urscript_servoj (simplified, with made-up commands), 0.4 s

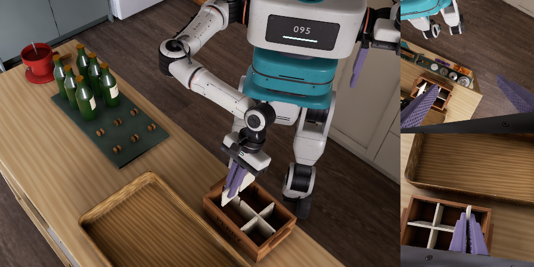R joints 91 20 -94 85 -108 89 98, 566 -116 146, 28 -19 -94, -54 -84 1, 5. L joints 155 34 -124 89 140 -102 44, 389 207 460, 0 0 -100, 0 100 0, 128. Torso joints 361. Base. Camera 1216 -39 1140, -64 -16 -75, -24 97 0
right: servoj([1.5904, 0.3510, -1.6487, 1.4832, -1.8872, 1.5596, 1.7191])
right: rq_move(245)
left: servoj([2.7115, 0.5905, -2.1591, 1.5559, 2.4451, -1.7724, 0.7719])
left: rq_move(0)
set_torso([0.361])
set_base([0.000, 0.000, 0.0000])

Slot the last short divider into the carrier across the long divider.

right: servoj([1.5700, 0.3088, -1.6575, 1.4280, -1.9059, 1.5458, 1.7457])
right: rq_move(255)
left: servoj([2.7108, 0.5915, -2.1592, 1.5556, 2.4455, -1.7724, 0.7713])
set_base([0.000, 0.000, -0.0004])
